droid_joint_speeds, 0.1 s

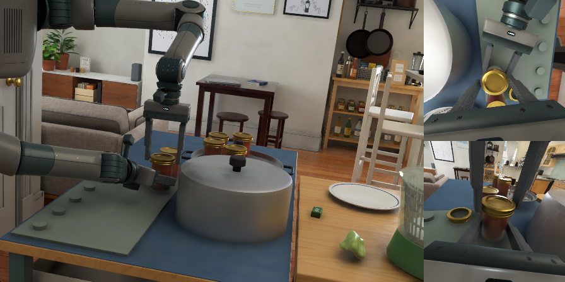R joints 50 8 -85 74 -61 25 -74, 538 267 41, -5 94 -34, 100 5 0, 65. L joints 97 46 -120 113 85 -65 5, 540 261 109, -1 0 -100, -88 -47 1, 82. Torso joints 856. Base. Camera 1390 -833 535, -51 82 -25, 83 55 10

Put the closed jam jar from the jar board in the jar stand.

[0.00, 0.00, 0.00, 0.00, 0.00, 0.00, 0.00, 0.56, 0.00, 0.00, 0.00, 0.00, 0.00, 0.00, 0.00, 0.47, 0.000, 0.000, 0.000, 0.00]
